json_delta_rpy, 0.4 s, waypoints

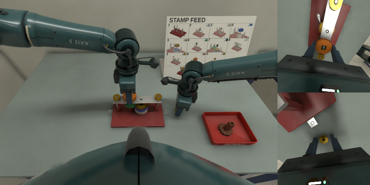R 429 -174 17, 0 0 -100, 96 -27 0, 42. L 424 34 119, -1 1 -100, -100 -1 1, 49. Base. Head 0 50. Camera 106 0 512, 64 0 -76, 0 -100 0

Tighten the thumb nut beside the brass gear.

{"right": {"position": {"x": 0.0, "y": 0.0, "z": 0.1}}, "left": {"position": {"x": -0.2, "y": 0.0, "z": -5.0}, "grip": 0.37}}
